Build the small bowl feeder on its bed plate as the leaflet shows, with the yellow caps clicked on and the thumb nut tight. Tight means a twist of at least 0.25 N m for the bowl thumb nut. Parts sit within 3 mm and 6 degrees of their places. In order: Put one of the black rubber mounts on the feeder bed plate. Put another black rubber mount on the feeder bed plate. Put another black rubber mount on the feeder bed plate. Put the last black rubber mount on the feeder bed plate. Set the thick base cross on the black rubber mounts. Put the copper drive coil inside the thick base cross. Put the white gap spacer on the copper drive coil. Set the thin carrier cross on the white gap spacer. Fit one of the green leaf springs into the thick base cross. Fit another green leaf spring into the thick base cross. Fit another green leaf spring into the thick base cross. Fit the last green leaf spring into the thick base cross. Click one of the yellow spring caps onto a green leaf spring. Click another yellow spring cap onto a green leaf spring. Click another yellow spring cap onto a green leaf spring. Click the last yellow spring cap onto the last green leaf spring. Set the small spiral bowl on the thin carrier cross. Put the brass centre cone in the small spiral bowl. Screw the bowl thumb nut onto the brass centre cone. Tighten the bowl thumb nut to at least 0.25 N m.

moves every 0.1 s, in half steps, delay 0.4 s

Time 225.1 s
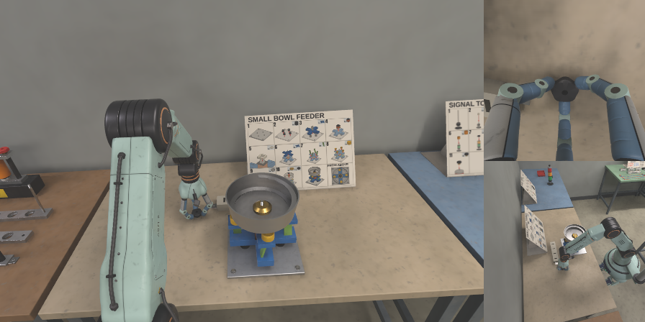C533 R450675438500600500402500521032t500476647i522513646m480512647e449557371

R500408498
R500394498t500520490i475485485m526484483
R500390500t500523489i472484483m529482481
R500386500t500525487i469482480m532481478
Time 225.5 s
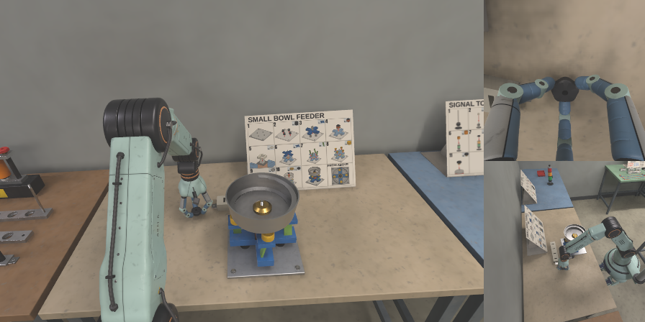C533 R450672438500600500402500521032t500476646i522513646m480512647e449555369

R500386498t500526485i468481478m533480476
R509390493500496502500
R525394486500490502500t500526486
R545412471498482500500
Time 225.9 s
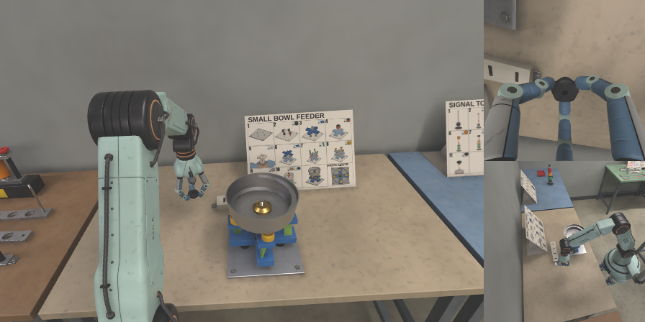C533 R450650438500600500402500521032t500476646i522513646m480512646e449549360

R566436457498472498500
R584460449500464498500
R593482443498460500500
R595498441498460500500
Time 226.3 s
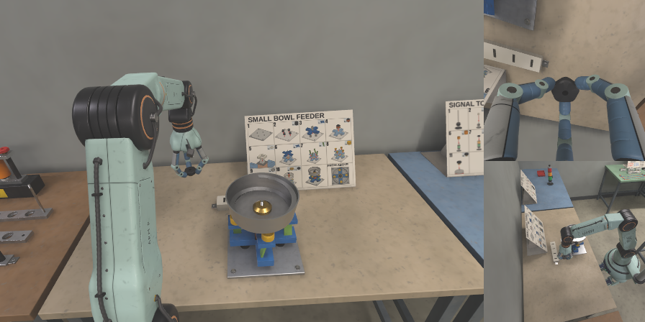C533 R452626437499600501402499517031t500477646i522513646m480512646e449544351

R597502441498460498500
R597502441498460498500
R597502441498458498500
R593510445498460498500
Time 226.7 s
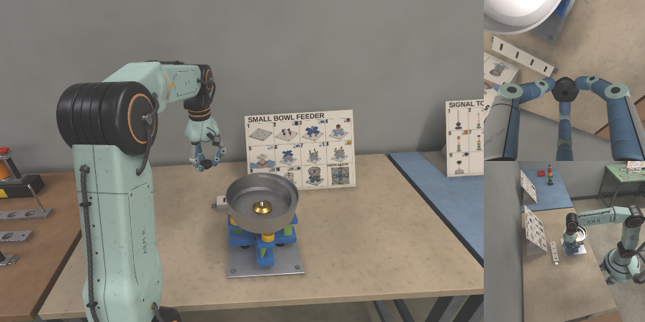C533 R469616426499600500400499492031t500477646i522513646m480512646e452539342

R584526449499466496500
R563540462499474496500
R532548481
R511538494500496500500
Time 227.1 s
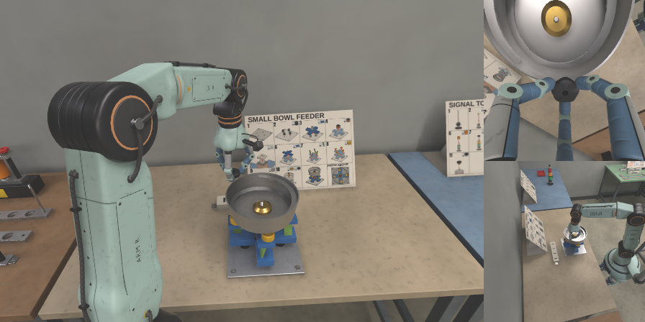C533 R490616413499600500407499462031t500477646i522513646m480512646e453538336

R502518498
Rt500523489i470483481m530481480
Rt500518492i476487486m524484485
hold
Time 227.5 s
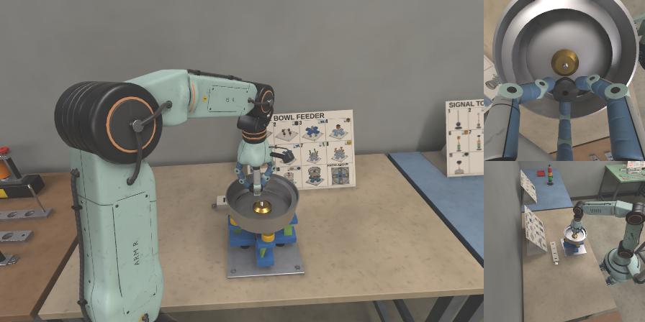C533 R503623405500600499416500446031t500477646i522513646m480512646e454538336

hold
R514506492i477487487m525485485
R525512486
R520510491
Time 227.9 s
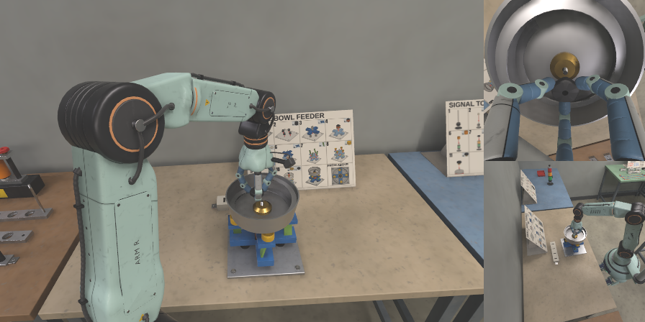C533 R503625404500600500416500445032t500477646i521513646m480512646e455538336

R507506497
R500508500
R500514500
R500516500
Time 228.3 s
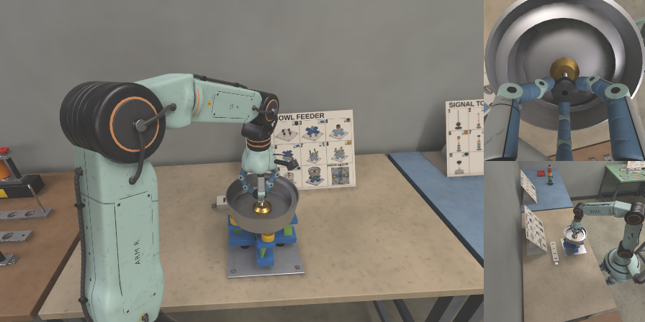C533 R505627403500600500416500445032t500476646i521513646m479512646e455538337

R500516500
R500510500
hold
Rt500521490i474484484m528484482
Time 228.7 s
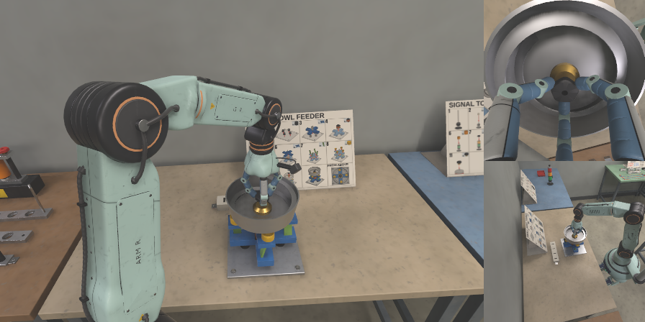C533 R506629402500600499416499446032t500476646i521513646m479512646e456538338

Rt500524488i471482481m531482479
R502502500498508500500t500529484i466479475m536479472
R502502500498548500500t500531482i464478472m538478469
R502502500500592502500i463478471m538478469
R502502498502614502500
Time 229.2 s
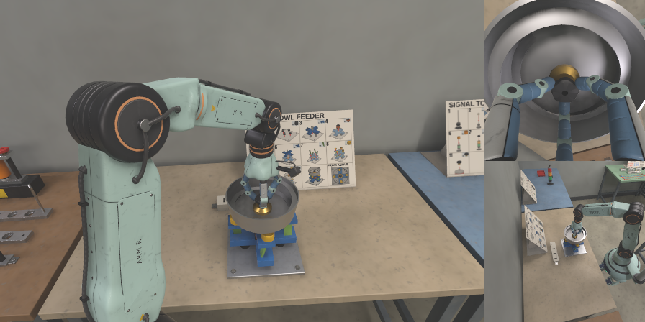C533 R506631402500600500416500445032t500476646i521513646m479512646e456538338

R502502498500618502500i462479471m537477470
R500502498500618502500
R500502498500618500500
R500502498500618500500
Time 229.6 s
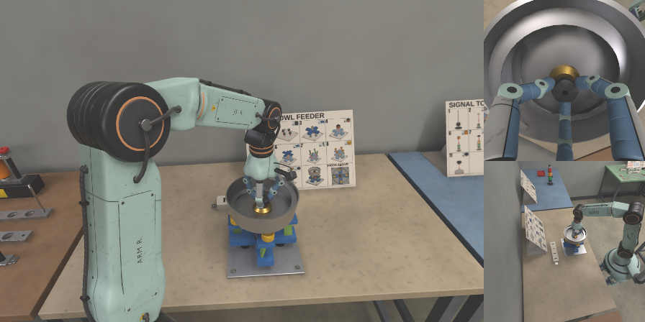C533 R506631402499600499403499477031t500477646i522512646m481513646e457539338

R498502498500620502500
R498502498500620502500
R498502500500616502500
R498502500502616502500
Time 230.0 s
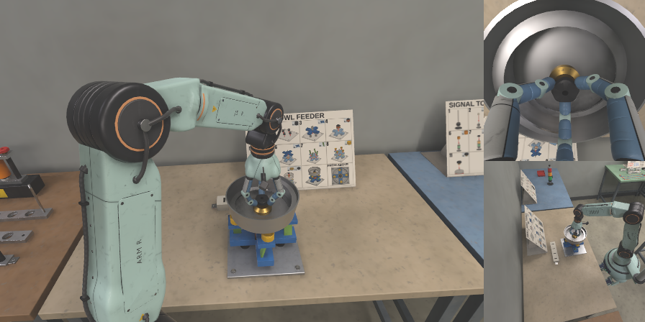C533 R507631402499600500420499560031t500477646i522512646m481513646e456538338

R498502500502616502500
R498500500500618502500
R498500502500618502500
R498502502502616500500
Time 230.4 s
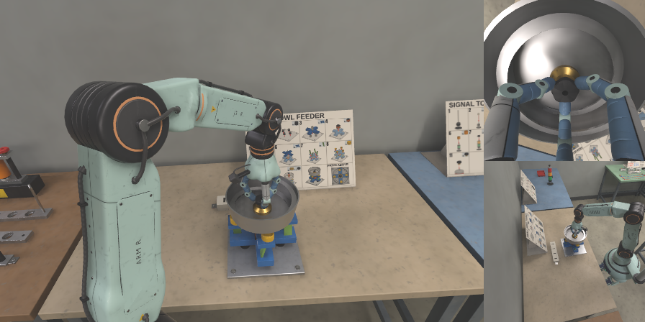C533 R506631402499600500497500600031t500477646i522512646m481512646e456538337

R498500502502616500500
R498500502500616502500
R499500504500618502500
R499500504502618500500
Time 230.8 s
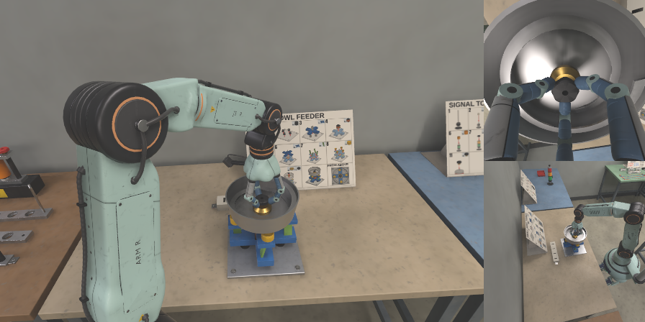C533 R506631402500600501575500566031t500477646i522512646m481512646e456538337

R500500502502616500500i462479470m537476469
R500500502502618500500
R502500502500618500500
R502500502500616500500
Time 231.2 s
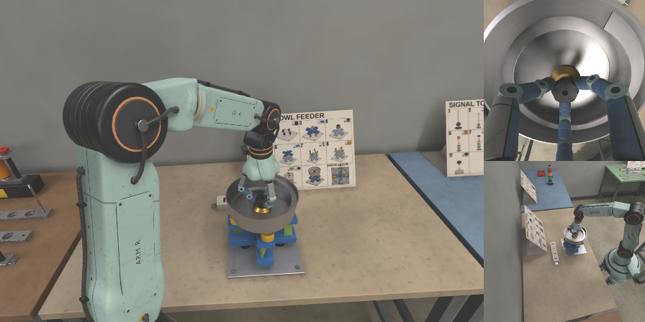C533 R506631402500600500599500484031t500477646i522512646m480512646e456538337

R502500502500618500500
R502500502502618500500
R502500500502608500500
R502500500500568500500
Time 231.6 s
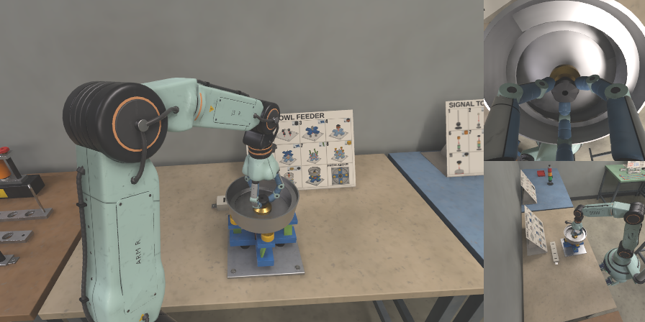C533 R506631402501600500551499414031t500477646i521513646m480512646e456538337

R502500500500526500500
hold
hold
Rt500524488i469483481m530481480
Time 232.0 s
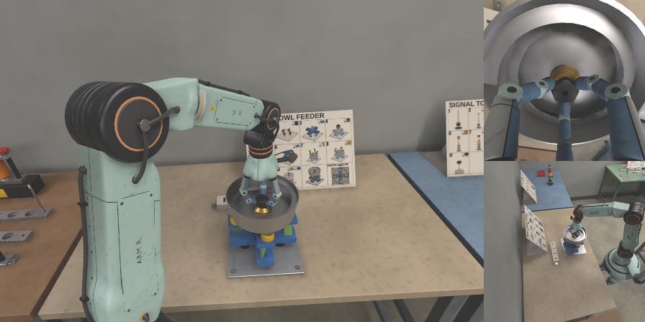C533 R506631402500600500469500405031t500477646i521513646m480512646e456538338

Rt500509497i488494495m511493495
Rt500499500i501500500m499500500
Rt500497500i503501500m498501500
Rt500495500i504502500m497502500
Rt500494500i505502500m495503500
Ri503501500m495503500
Rm497501500
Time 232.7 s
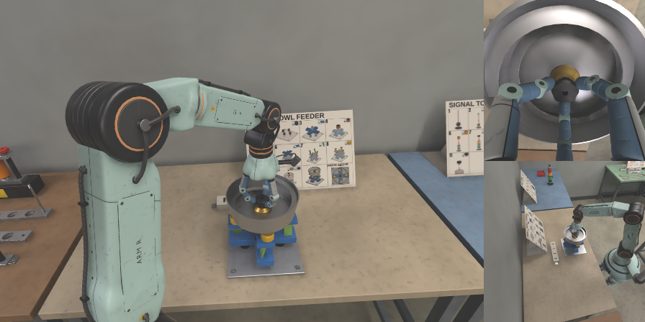C533 R506631402500600499458500409034t500476646i522514646m478513646e456538338

R500500500500492500500
R498500500500454500500
R498500500500414500500
R498500500500394498500
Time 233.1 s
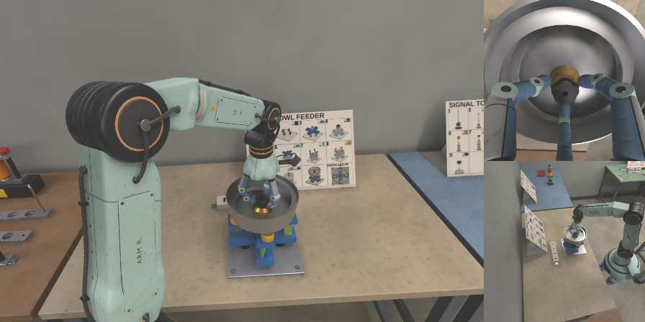C533 R506631402500600499458500409045t500469646i527516646m474516647e456538338

R500500500500388498500
R500500500500388498500
R500500500500390500500
R498500498498390500500
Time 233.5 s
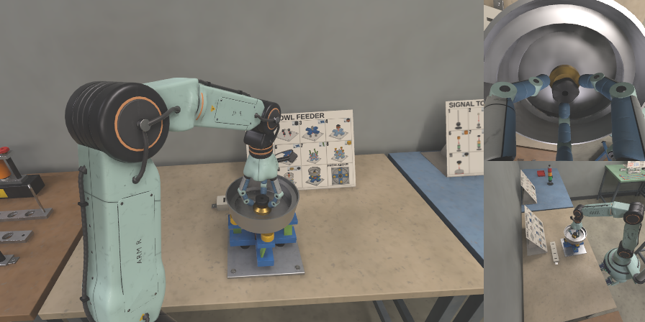C533 R506631402500600500490500400047t500469646i527516646m472516647e456538338

R500500498500390498500
R500500500500390498500
R500500498500390500500
R500500498500390500500
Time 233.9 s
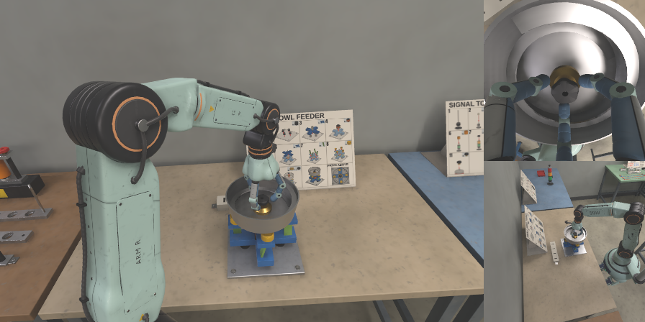C533 R506631402501600500567500426047t500469646i527516646m472516647e456538337

R500500498500390498500
R500500500500388498500
R502500500498390500500
R502500500498390500500
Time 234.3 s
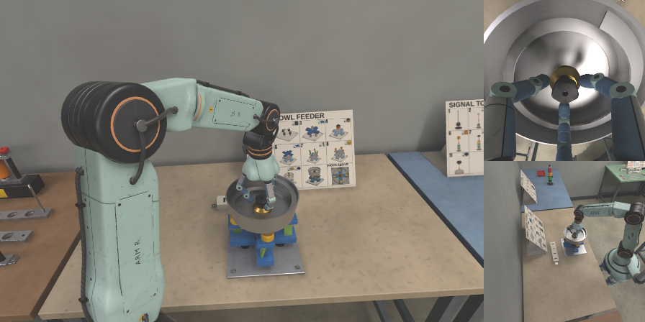C533 R506631402501600501600499500047t500469646i527516646m472516647e456538337

R502500500500388498500
R502500500500390498500
R500500500500390500500
R502500500500390500500
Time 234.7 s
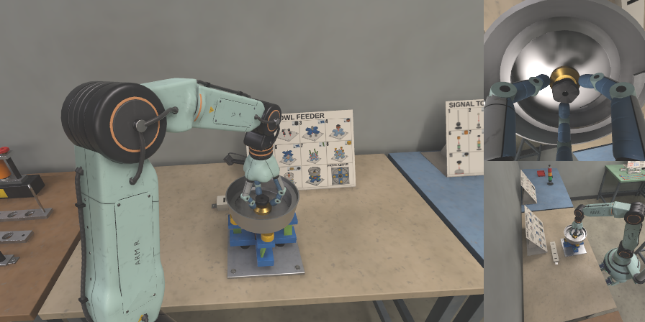C533 R506631402500600501568499573047t500469646i527516646m472516647e456538337

R502500500500390498500
R500500500500392498500
R500500502500390498500
R500500502500388498500
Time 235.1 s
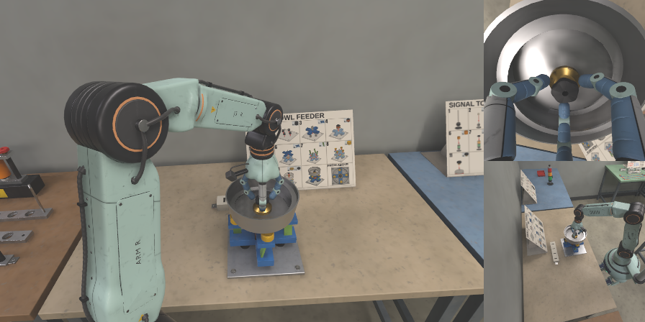C533 R506631402499600501492499600047t500469646i527516646m472516647e456538337

R500500502498390500500
R500500500498392500500
R500500500500390498500
R500500502500388498500
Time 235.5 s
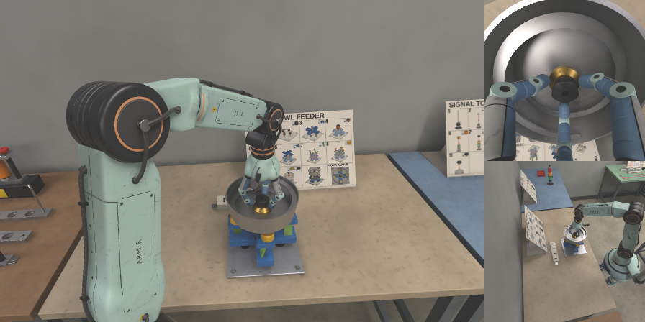C533 R507631402499600500421499562047t500469646i527516646m472516647e456538338

R498500502500396498500
R500500500500438500500
R500500500500476500500
hold
